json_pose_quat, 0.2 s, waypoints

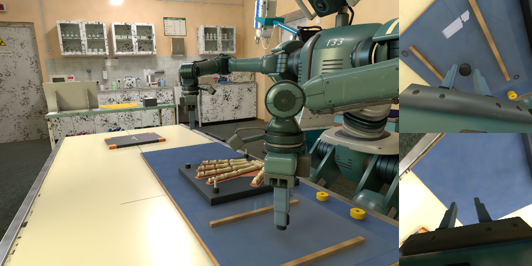R 436 -315 849, 0 0 -100, 35 94 0, 40. L 486 294 784, 0 0 -100, -72 -69 0, 37. Base. Camera 783 657 1034, -35 -91 -21, -93 37 -4
{"right": {"position": [0.436, -0.315, 0.849], "rotation": [0.001, 0.178, 0.984, 0.000], "gripper": 0.040}, "left": {"position": [0.486, 0.294, 0.784], "rotation": [0.001, -0.920, 0.391, 0.001], "gripper": 0.037}, "base": [0.000, 0.000, 0.000]}

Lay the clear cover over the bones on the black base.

{"left": {"position": [0.487, 0.295, 0.774], "rotation": [0.001, -0.921, 0.391, 0.001], "gripper": 0.036}}
